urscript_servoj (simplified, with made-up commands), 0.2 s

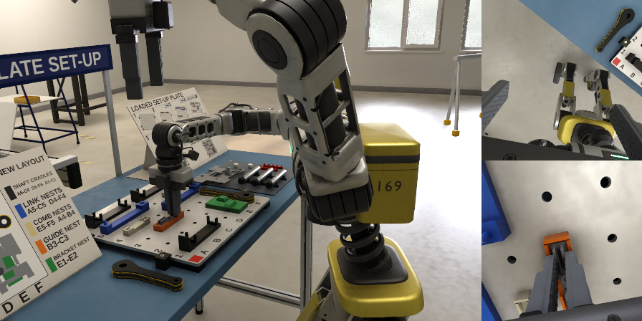R joints 77 49 -78 110 -97 95 -6, 416 -197 915, 0 0 -100, -92 40 0, 10. L joints -14 147 52 80 -34 114 -143, 334 226 1313, 0 0 -100, 0 -100 0, 110. Torso joints 390. Base. Camera 150 864 1403, 7 -95 -31, -100 -6 -4
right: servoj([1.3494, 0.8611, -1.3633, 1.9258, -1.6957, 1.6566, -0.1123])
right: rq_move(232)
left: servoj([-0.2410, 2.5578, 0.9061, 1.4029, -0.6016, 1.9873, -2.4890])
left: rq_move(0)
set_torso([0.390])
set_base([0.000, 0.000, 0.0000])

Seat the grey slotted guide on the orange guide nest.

right: servoj([1.3477, 0.8613, -1.3642, 1.9258, -1.6974, 1.6545, -0.1213])
right: rq_move(255)
